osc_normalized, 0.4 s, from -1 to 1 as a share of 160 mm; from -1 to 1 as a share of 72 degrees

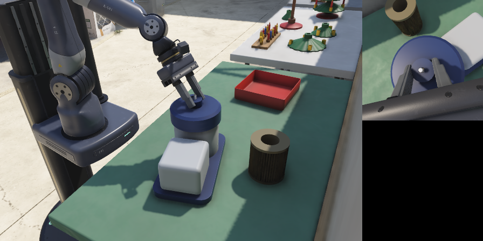R 464 121 188, 57 1 -82, 1 -100 -1, 37. Camera 903 -472 605, -54 64 -55, 79 61 -6

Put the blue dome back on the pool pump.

[-0.004, 0.002, -0.008, 0.003, 0.005, 0.001, 0.06]
